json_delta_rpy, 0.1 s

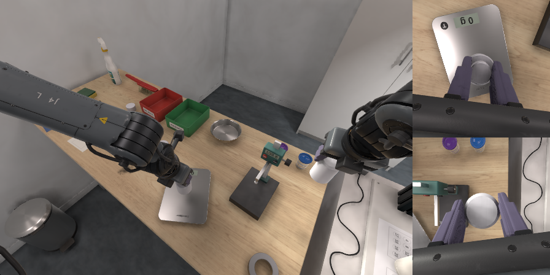R 624 -36 304, 44 8 -90, 17 -99 0, 48. L 431 294 156, 37 5 -93, 13 -99 0, 29. Base. Camera 224 48 671, 55 41 -73, 60 -80 0

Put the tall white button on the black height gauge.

{"right": {"grip": 0.41}, "left": {"position": {"x": 0.1, "y": 0.0, "z": -4.7}, "grip": 0.00}}
